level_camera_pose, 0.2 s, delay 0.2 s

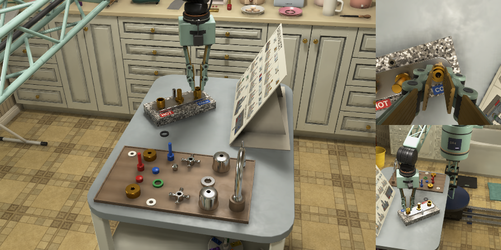R 17 672 1258, 0 100 0, 100 0 8, 19. Base. Camera 765, -1 56 83, 100 3 0
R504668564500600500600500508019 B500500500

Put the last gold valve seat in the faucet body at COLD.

R504668564500600500600500508030
